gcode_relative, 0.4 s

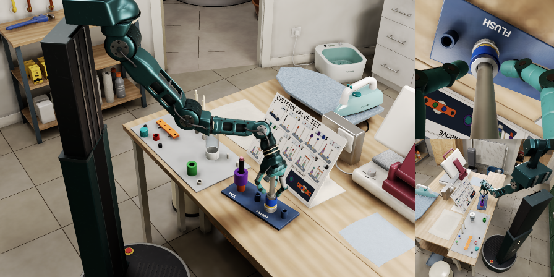R 598 -13 112, 1 1 -100, -75 66 0, 44, tips 0 -31 152, 26 15 152, -26 15 152. Base. Camera 620 -1556 1431, -14 80 -58, 99 16 -1

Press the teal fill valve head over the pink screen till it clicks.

G91 G1 X0.2 Y0.0 Z16.6 A0.0 B0.0 C0.0 S46.9
